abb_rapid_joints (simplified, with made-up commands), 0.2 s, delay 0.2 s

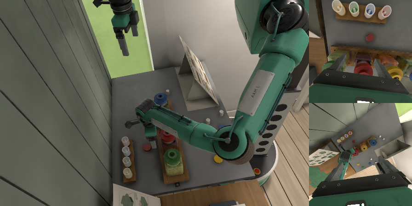R joints 120 -13 -110 57 129 -86 75, 594 187 613, 0 0 -100, -20 -98 0, 110. L joints 48 50 -70 93 63 -78 -134, 563 322 175, 0 0 -100, 8 -100 0, 88. Torso joints 890. Base. Camera 430 874 1062, 11 -65 -75, -99 -2 -13
T_ROB_R: MoveAbsJ [120.2,-13.4,-110.1,56.6,128.9,-85.7,74.9], v10, fine, tool0;
T_ROB_R: g_MoveTo 110.0;
T_ROB_L: MoveAbsJ [47.7,49.7,-69.9,92.7,62.8,-78.1,-134.5], v10, fine, tool0;
T_ROB_L: g_MoveTo 88.4;
Set_torso [889.7];
Set_base [0.0,0.0,0.0];

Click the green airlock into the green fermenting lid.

T_ROB_R: MoveAbsJ [120.2,-13.3,-110.1,56.8,128.9,-85.6,75.0], v10, fine, tool0;
T_ROB_L: MoveAbsJ [49.5,40.8,-65.3,70.3,62.7,-76.5,-118.5], v500, fine, tool0;
